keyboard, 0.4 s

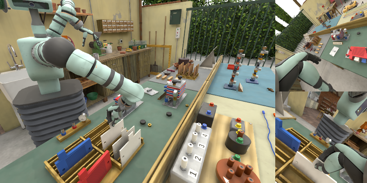R -132 401 480, -14 97 -22, -82 1 57, 0, tips 12 34 104, 17 46 104, 3 46 105. L -320 85 925, -2 100 1, -86 -1 -52, 81, tips 13 10 103, 18 -89 104, 3 -90 105. Base. Camera 537, -1 44 90, 100 3 0

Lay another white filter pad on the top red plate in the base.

R> d17 r62 w36 k5 e4 l11
